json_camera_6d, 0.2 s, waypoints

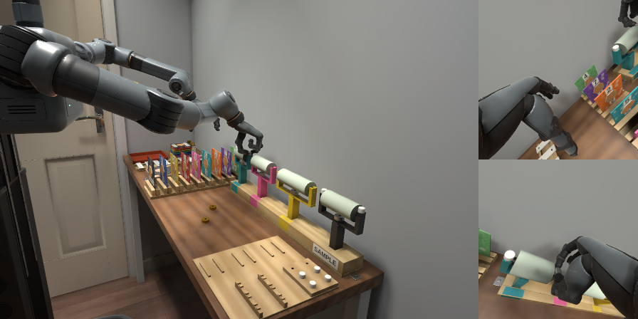R 41 -17 1136, -2 95 30, 98 -4 21, 2, tips 17 32 107, 25 57 109, 6 45 64, -14 42 57. L -155 -139 1373, -2 96 29, -95 7 -30, 96, tips 17 13 122, 29 -106 123, 6 -107 125, -18 -107 121. Base. Camera 476, 2 -96 -29
{"right": {"position": [0.041, -0.017, 1.136], "rotation": [-0.213, -0.296, 0.931, 0.977, -0.044, 0.210], "gripper": 0.002, "thumb": [0.017, 0.032, 0.107], "index": [0.025, 0.057, 0.109], "middle": [0.006, 0.045, 0.064], "ring": [-0.014, 0.042, 0.057]}, "left": {"position": [-0.155, -0.139, 1.373], "rotation": [0.305, 0.278, -0.911, -0.952, 0.072, -0.296], "gripper": 0.096, "thumb": [0.017, 0.013, 0.122], "index": [0.029, -0.106, 0.123], "middle": [0.006, -0.107, 0.125], "ring": [-0.018, -0.107, 0.121]}, "base": [0.000, 0.000, 0.000]}

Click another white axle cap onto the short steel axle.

{"right": {"position": [0.041, -0.016, 1.137], "rotation": [-0.213, -0.295, 0.932, 0.977, -0.043, 0.210], "gripper": 0.003, "thumb": [0.017, 0.031, 0.107], "index": [0.025, 0.058, 0.109], "middle": [0.006, 0.044, 0.064], "ring": [-0.014, 0.041, 0.057]}, "left": {"position": [-0.155, -0.139, 1.373], "rotation": [0.305, 0.278, -0.911, -0.952, 0.072, -0.296], "gripper": 0.096, "thumb": [0.017, 0.013, 0.122], "index": [0.029, -0.106, 0.123], "middle": [0.006, -0.107, 0.125], "ring": [-0.018, -0.107, 0.121]}, "base": [0.000, 0.000, 0.000]}
